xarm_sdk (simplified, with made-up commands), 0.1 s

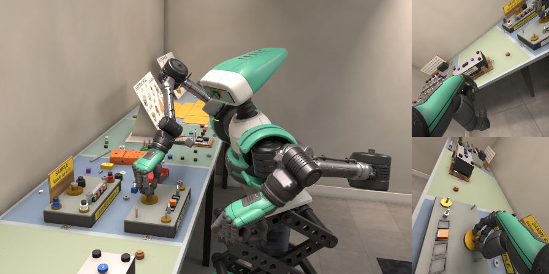R 450 123 70, 3 7 -100, 76 65 7, 4, tips 11 33 123, 30 57 125, 6 47 121, -10 43 56, -22 41 51. L 283 580 167, 1 0 -100, -99 16 -1, 23, tips 16 -20 107, 17 -73 108, 6 -43 74, -10 -40 66, -22 -39 60. Base. Camera 509 1290 663, -19 -93 -33, -98 18 5
right.set_servo_cartesian([449.9, 123.3, 70.1, 176.0, -1.7, 130.7])
right.set_gripper_position(37)
right.move_thumb(11.3, 32.8, 123.5)
right.move_index(30.1, 57.1, 125.4)
right.move_middle(5.8, 46.8, 120.9)
right.move_ring(-10.3, 42.8, 56.1)
right.move_little(-22.2, 41.5, 51.0)
left.set_servo_cartesian([283.3, 579.7, 166.9, -179.4, 0.3, -99.2])
left.set_gripper_position(208)
left.move_thumb(16.3, -20.0, 106.8)
left.move_index(16.6, -73.4, 107.7)
left.move_middle(6.2, -43.4, 74.2)
left.move_ring(-10.1, -40.0, 66.3)
left.move_little(-21.7, -38.7, 59.8)
base.move(0.0, 0.0, 0.0)

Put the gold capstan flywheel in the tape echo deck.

right.set_servo_cartesian([455.6, 116.2, 82.7, 176.0, -1.7, 134.2])
right.set_gripper_position(224)
right.move_thumb(14.3, 20.8, 123.5)
right.move_index(28.0, 69.1, 125.4)
right.move_middle(6.8, 68.8, 123.9)
right.move_ring(-10.3, 40.8, 60.1)
right.move_little(-22.2, 41.5, 54.0)
left.set_servo_cartesian([283.4, 579.9, 166.7, -179.4, 0.2, -99.2])
left.set_gripper_position(204)
left.move_thumb(15.8, -20.1, 106.8)
left.move_index(16.5, -73.6, 107.9)
left.move_middle(6.2, -43.6, 73.9)
left.move_ring(-10.1, -39.9, 66.2)
left.move_little(-21.4, -38.6, 59.8)
